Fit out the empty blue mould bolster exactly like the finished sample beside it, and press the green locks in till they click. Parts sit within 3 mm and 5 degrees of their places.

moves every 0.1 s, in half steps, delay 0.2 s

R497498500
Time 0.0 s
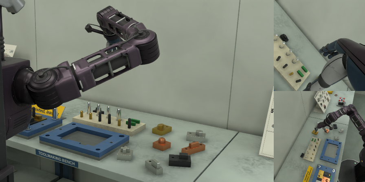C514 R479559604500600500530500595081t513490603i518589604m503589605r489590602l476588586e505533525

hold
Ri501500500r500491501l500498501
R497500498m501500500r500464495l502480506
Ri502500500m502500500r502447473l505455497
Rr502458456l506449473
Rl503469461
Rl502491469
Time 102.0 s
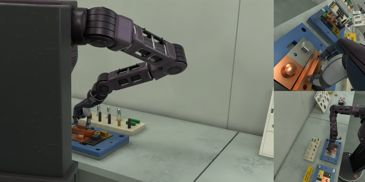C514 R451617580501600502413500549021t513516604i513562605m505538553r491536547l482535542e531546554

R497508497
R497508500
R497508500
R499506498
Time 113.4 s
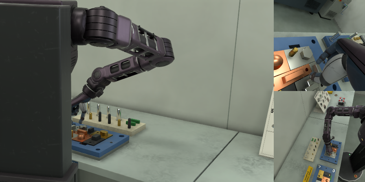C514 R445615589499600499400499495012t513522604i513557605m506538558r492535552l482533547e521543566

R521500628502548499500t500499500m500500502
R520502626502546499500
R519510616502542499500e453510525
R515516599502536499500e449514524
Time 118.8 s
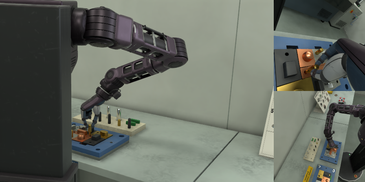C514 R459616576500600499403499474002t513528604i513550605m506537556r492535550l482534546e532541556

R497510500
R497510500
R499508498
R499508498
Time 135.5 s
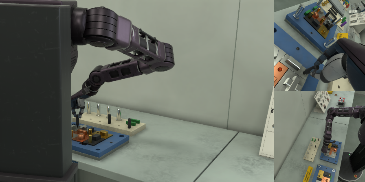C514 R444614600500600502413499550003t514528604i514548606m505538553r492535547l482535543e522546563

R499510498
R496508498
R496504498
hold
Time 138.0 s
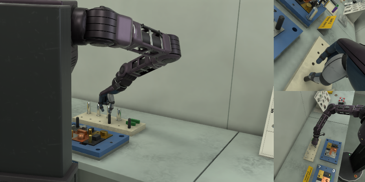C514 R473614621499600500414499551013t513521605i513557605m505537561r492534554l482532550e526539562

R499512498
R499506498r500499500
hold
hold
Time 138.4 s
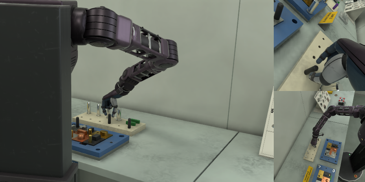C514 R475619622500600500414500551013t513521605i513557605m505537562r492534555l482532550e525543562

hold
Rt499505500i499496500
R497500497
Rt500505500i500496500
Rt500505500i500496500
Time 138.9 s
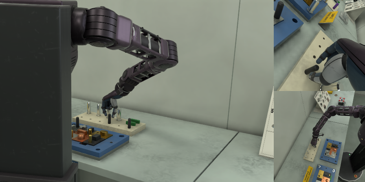C514 R475620622500600500414500551011t513522605i513557605m505536562r492533555l482532550e525544562

Rt500505500i500496500
Rt500505500i501496500
Rt500501500i500498500
Rt501505498i501495498
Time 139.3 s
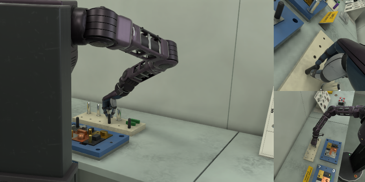C514 R475620622500600500414500551003t513529605i513552605m505536562r492533555l482532550e525544562

Rt501510496i501491497m500500497r500500498l500500498
Rl501500498
Rr500500497l501500498
R496496498m500500497l501500498
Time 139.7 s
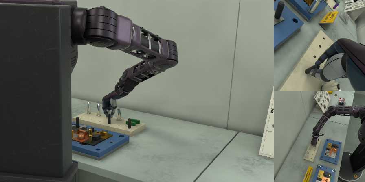C514 R475620622500600500414500551001t513530604i513550605m505536562r492533555l482532549e525544562

R496486498t500505498i501494498r500500498l500500498
R499474498t500503499i501496499m500500497r500500498
R496456495r500501498l500501499
R488440489t500505499
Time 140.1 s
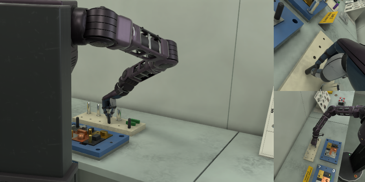C514 R474619622500600500414500551001t513530604i513551605m505537558r492533552l483533547e525543562

R470436465l500501500e523446496
R447442440499500498500
R429462419t501506498i501494498
R418482407t501507498i500493498r499501500l500500499
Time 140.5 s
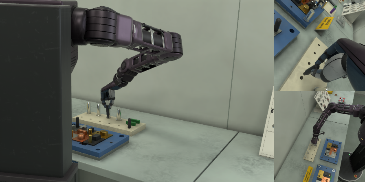C514 R472608619500600501414500551001t512530604i513551605m506537556r492534550l482534546e529535562

R414496402t501508498m500501499r499501499l500501499
R417504405i501492497
R426514419t501509497i501491497m500501498r500501498l500501498
R438522432
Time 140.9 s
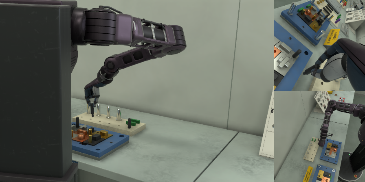C514 R456603601501600500414501550001t513530604i513551605m506537556r491535550l482534545e530532561

R459528456m500500498r500501498
R477528477t501507498i501493498
R491524489t501504499i501496499m500499500r500500501
R496516495m500499502r500499502l500499501
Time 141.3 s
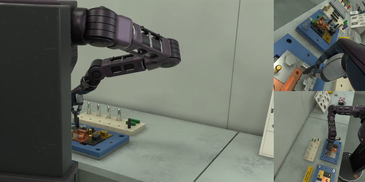C514 R444607587501600500414500551001t513530604i513550605m506538554r492536548l482535543e526543561

Rm500500503l501499502
Rr500499502
hold
hold
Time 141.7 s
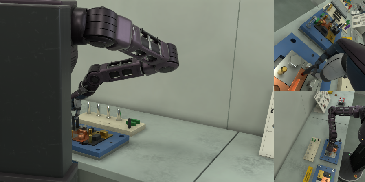C514 R443611585500600500414500551001t513530604i513551605m506537555r492535549l482534544e525546560

R502502499504500505500
R506504498506500510500
R507506496508500512500
R503506497
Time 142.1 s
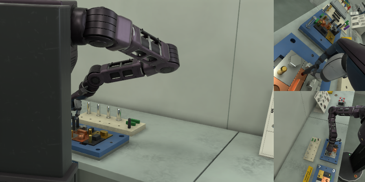C514 R443611585498600502414498550002t513530605i514551605m506537556r492535550l482534545e526547560

R499508498
R496510501
R497510500
R499510498
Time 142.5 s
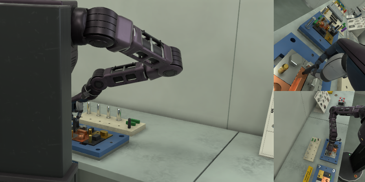C514 R444613585494600504414493550002t513530605i514551605m506537556r492535550l482534545e528549556

R499510498
R497510500
R497508500
R497508500
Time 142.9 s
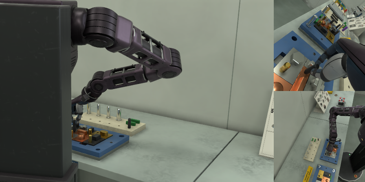C514 R444615585494600504414493550002t513530605i514551605m506537556r492535550l482534545e527550556

R499508498
R499504498
hold
hold
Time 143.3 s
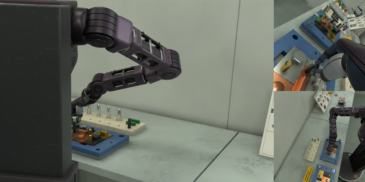C514 R444617585494600504414493550002t513530604i514551605m506537556r492535550l482534545e527551555

hold
hold
hold
R498502501
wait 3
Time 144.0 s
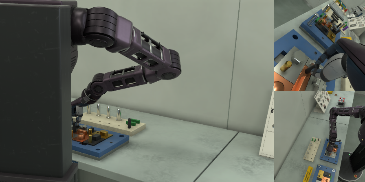C514 R444617585494600504414493550002t513530604i514551605m506537556r492535550l482534545e527551555

R499500498t501502499i500498499
Rt501500500i500499500
R499498498t500498500i500502500
R497496500t500496500i500504500
R498488501t500492500i500507500m500500501r500500501l500500501
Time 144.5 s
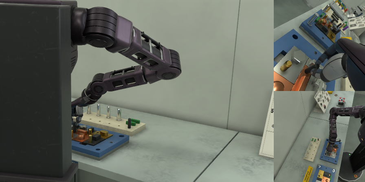C514 R444617585494600504414493550002t513530604i513551605m506537556r492535550l482534545e527551555

R504476502500502500500m500500502r500500502
R519462510497508497500i499502500r500500503l500500501
R541454520495518494500t499499500m500499504l500500501
R570468534493532492500m500499504l500500501
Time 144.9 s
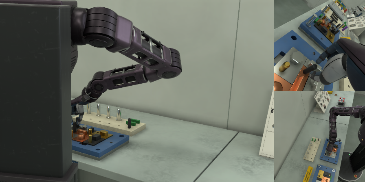C514 R444614585494600504414493551012t513523604i513558605m506537557r492535551l482534546e528550555

R596486546493542492500m500500502r500500502l500500501e539468466
R609502551496548495500m500500502l500500501e538474459
R616512553499550498500l500500501
R616516553500550500500r500499501l500500501
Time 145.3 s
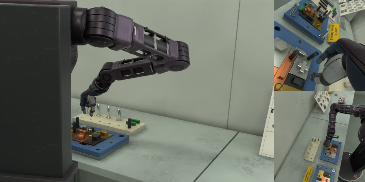C514 R458608592499600501427499568013t512522604i513558605m506536561r492535554l482534547e535542551

R613516553502550499500l500500501
R602520546502544499500l500500501
R584528538502536499500
R555532526500524497500l501499501
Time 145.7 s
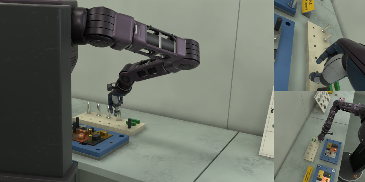C514 R483611604499600500456500590013t512522604i513558605m506536562r492534555l482534548e540540543

R525532513500512497500
R505526503
R499516498500502500500
R497506500
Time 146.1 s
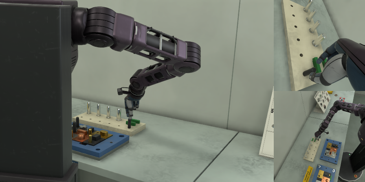C514 R496617610500600500474500596013t512522604i513558605m506536562r492534556l482533550e540543541

R497502500
hold
hold
hold
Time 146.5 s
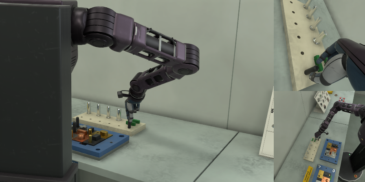C514 R496619610500600500474500597013t512522604i513558605m506536562r492533556l482533550e540544541

hold
Rt500505500i500495500
R497500497
Rt500505500i500495500
R497500500t500505500i501494500
Rt500504500i501495500
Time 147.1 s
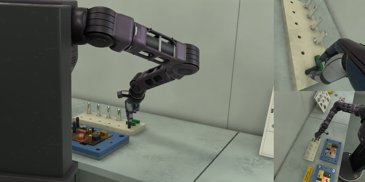C514 R496620609500600500474500597007t512526605i513553605m506536562r492533556l482533550e540544541

Rt500505500i501494500
R499500498t500503499i500497499
Rt501507497i501493497m500500498r500500498l500500499
Rt501510496i501491496m500500497l500500498
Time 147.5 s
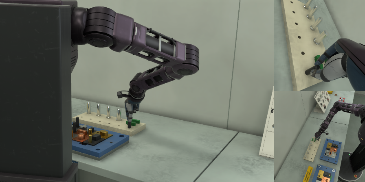C514 R496620610500600500474500597002t512528605i513550606m506536562r492533556l482533550e540544541

Rr500500497
Ri502491497m500500497l501500498
R497496500r500500498l501500498
R497486500m500500497r500500498
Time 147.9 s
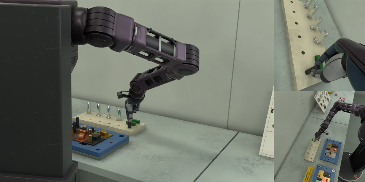C514 R496620610500600500474500597001t513529604i513549605m506536560r492533553l482533548e540544541

R499474498r500500498l500500498
R496454495500498500500e513470497
R486438491500494500500m500500497r500500498l500500498e516462494
R461436471500482500500e515466490
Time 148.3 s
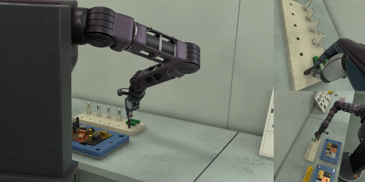C514 R496616609500600500474500597001t512529604i514549605m506537556r492533551l483533545e540543541

R431448449500468500500e511478491
R411474432500456500500t502509498m500501499r500501498l500501499e503494497
R401498427500452500500e494510508
R407512430500456500500e488516516
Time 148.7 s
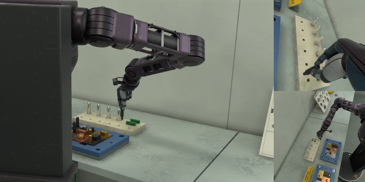C514 R486604602500600500459500591001t512529604i514549605m506537554r492533549l482533544e543536539

R420518440500462500500
R443522457498472501500
R463522474498482501500m500500499r499501499l500501500
R480520486
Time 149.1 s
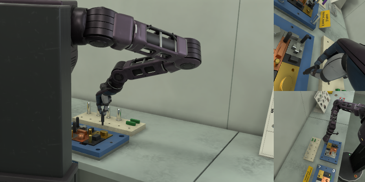C514 R469607588500600501433500575002t513529605i514549605m506538553r492534548l482534543e541539542

R492514494
R497506500500500500500
Rr500501500
hold
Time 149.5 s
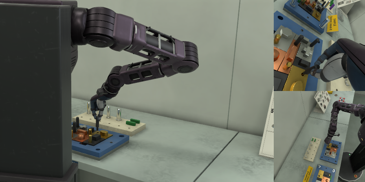C514 R466611586500600500429500571002t513529605i514549605m506538552r491535547l482535543e539543543

hold
R499500498502500499500
R500504497504500499500
R500506497506500500500
R500508500
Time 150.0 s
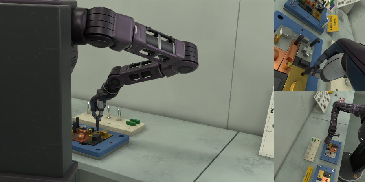C514 R466611586500600501429500571002t513529605i514549605m506538552r491536547l482535543e539543544

R500508500
R497510500
R497510500
R497508500
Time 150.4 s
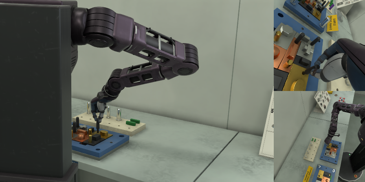C514 R466613586500600503429498571002t513529605i514549605m506538552r491536547l482535543e539544542

R499508498
R499510498
R497510500
R497510500
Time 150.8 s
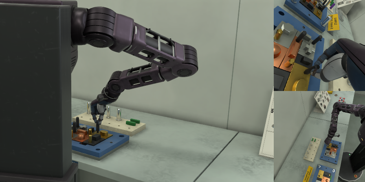C514 R466615586500600503429498571002t513529605i514549605m506538552r491536547l482535543e539545542

hold
R500502500
hold
hold
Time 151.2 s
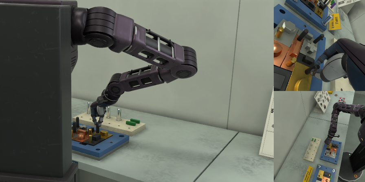C514 R466617586500600503429498571002t513529605i514549605m506538552r491536547l482535543e538547542

R497500500
Rt501505499i500495499
Rt500501500i500500501
R499498498t500498500i500502500
